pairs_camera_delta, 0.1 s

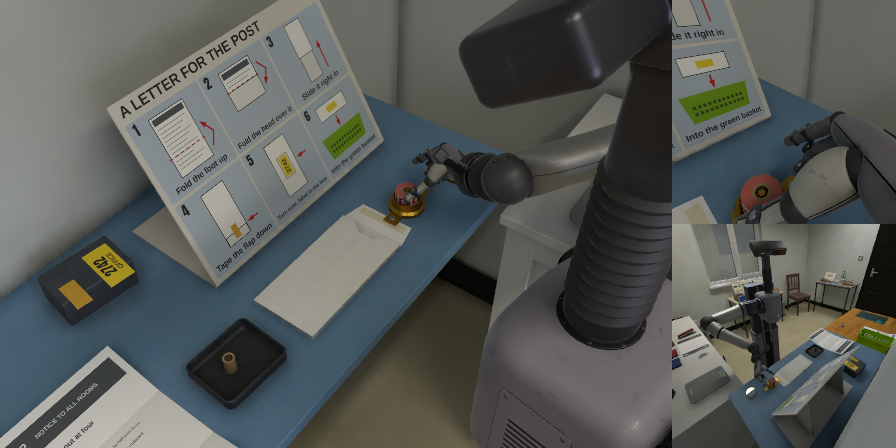R 124 -73 1173, -69 37 62, 22 -71 67, 53, tips 13 -5 105, 12 84 105, 6 37 62, -9 34 55. Base. Camera 846, -4 -70 -72

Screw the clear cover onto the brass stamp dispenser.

position x=+29 y=-24 z=+6 rotation rx=+0.1 ry=+4.5 rz=-17.7 grip=+1 thumb thumb_x=+0 thumb_y=-1 thumb_z=+0 index index_x=+0 index_y=+0 index_z=+0 middle middle_x=+0 middle_y=+0 middle_z=+0 | base forward=+0 left=+0 turn_left=+0.0
